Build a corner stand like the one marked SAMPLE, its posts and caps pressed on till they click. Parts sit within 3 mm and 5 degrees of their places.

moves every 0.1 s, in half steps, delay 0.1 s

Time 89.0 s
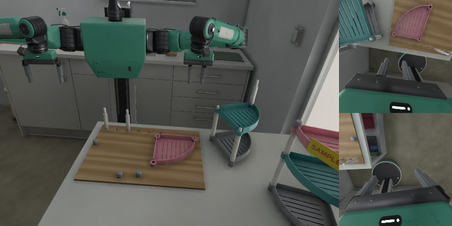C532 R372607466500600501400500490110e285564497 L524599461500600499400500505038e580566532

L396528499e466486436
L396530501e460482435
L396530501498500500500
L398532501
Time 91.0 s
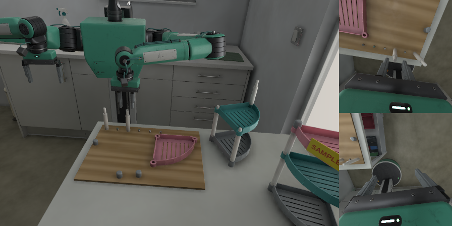C532 R371607466500600501400501490110e285564497 L455629459500600498400500505038e544565486

hold
L502500502
hold
hold
L500518504
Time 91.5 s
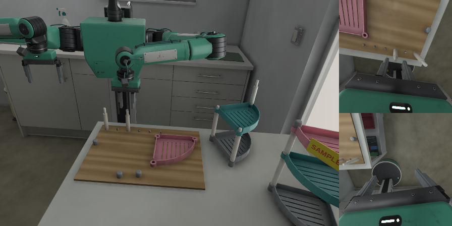C532 R371607466500600501400500490110e285564497 L456629459500600498400500505038e544565486

L500542504
L502562502
L502572500e497532492
L502570502
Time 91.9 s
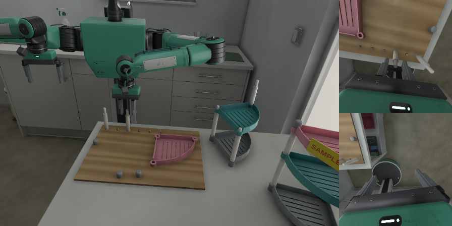C532 R372607466500600501400500490110e285564497 L456642459500600498400500505038e544572485

L500560504
L500542504
L502524502
L502510502
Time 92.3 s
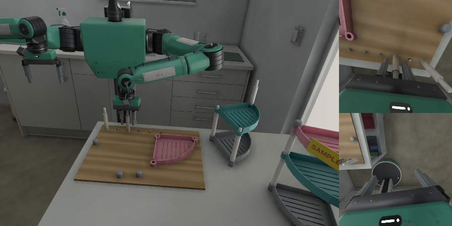C532 R372607466500600501400500490110e285564497 L456652459500600498400500505038e543577484

hold
hold
L500498502500500500462
hold
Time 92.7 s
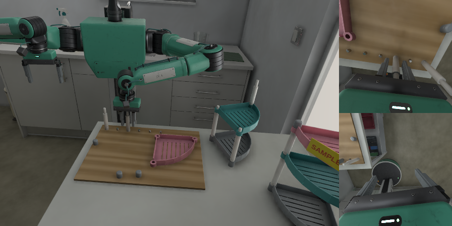C532 R371607466500600501400500490110e285565497 L456652459500600498400500505026e543577484

hold
hold
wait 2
L502480502
L506460500
